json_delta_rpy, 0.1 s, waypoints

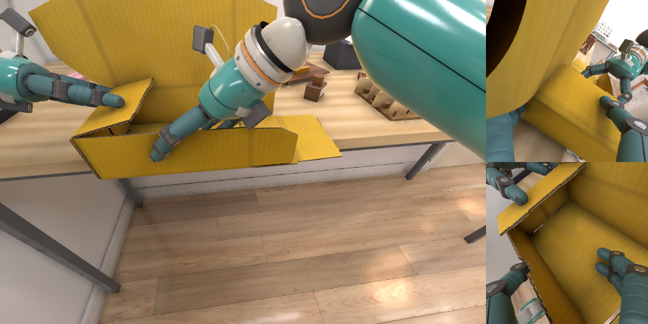R 441 37 836, 26 61 -75, 76 -61 -23, 93, tips 0 -58 145, 12 53 147, -12 51 145. L 507 148 874, 12 -91 -40, -85 -30 43, 102, tips 0 59 146, 12 -56 148, -12 -66 146. Base. Head -8 44. Camera 188 -11 1023, 71 -10 -69, -13 -99 0

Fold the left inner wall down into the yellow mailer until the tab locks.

{"right": {"position": {"x": -2.0, "y": 0.5, "z": -15.8}, "rotation": {"roll": 0.8, "pitch": 3.0, "yaw": -0.3}, "thumb": {"thumb_x": 0.0, "thumb_y": 4.2, "thumb_z": 0.8}, "index": {"index_x": 0.0, "index_y": -0.2, "index_z": -0.1}, "middle": {"middle_x": 0.0, "middle_y": 3.6, "middle_z": 2.5}}, "left": {"position": {"x": -4.6, "y": -0.8, "z": -6.8}, "rotation": {"roll": 5.5, "pitch": -3.9, "yaw": 1.8}, "grip": 0.79, "thumb": {"thumb_x": 0.0, "thumb_y": -1.0, "thumb_z": 0.0}, "index": {"index_x": 0.0, "index_y": -0.9, "index_z": -0.1}, "middle": {"middle_x": 0.0, "middle_y": 5.3, "middle_z": 1.2}}, "base": {"forward": 0.2, "left": 0.2, "turn_left": 0.0}, "head": {"pan": 0.4, "tilt": -0.5}}
